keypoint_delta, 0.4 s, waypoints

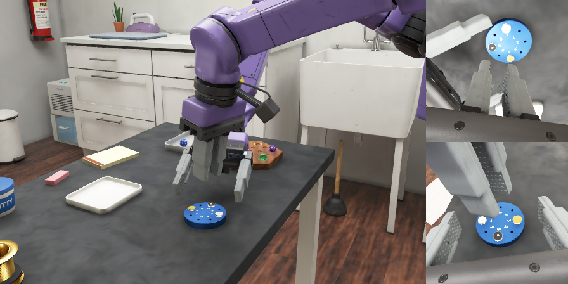R -12 302 624, -25 39 -89, -96 0 26, 94. L -13 265 618, -12 99 12, -71 0 -71, 19. Camera 348, 0 33 94, 100 1 0

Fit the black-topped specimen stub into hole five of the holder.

R510450538501500499501500499 L507454488501499500501499500
